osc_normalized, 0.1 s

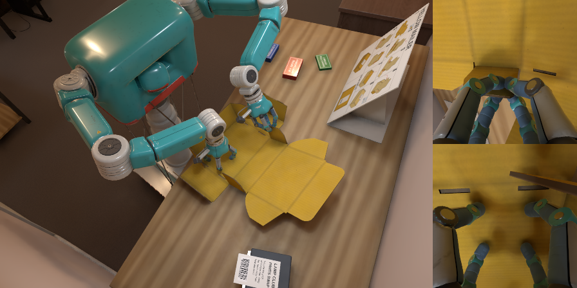R 463 -74 16, 0 3 -100, -68 74 2, 64, tips 0 -39 123, 39 0 123, 0 39 123, -38 0 123. L 544 108 63, 51 -2 -86, -63 -69 -36, 2, tips 0 7 123, 7 0 123, 0 -8 123, -8 0 123. Base. Camera 890 -416 939, -43 34 -83, 75 66 -12

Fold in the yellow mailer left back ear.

[0.000, 0.000, 0.000, 0.000, 0.000, 0.000, -0.04, 0.000, 0.000, 0.000, 0.000, 0.000, 0.000, 0.000, 0.000, 0.000, 0.000, 0.000, 0.000, -0.030, 0.002, -0.016, -0.008, 0.018, -0.001, 1.00, 0.000, 0.000, 0.000, 0.000, 0.000, 0.000, 0.000, 0.000, 0.000, 0.000, 0.000, 0.000, 0.000, 0.000, 0.000]
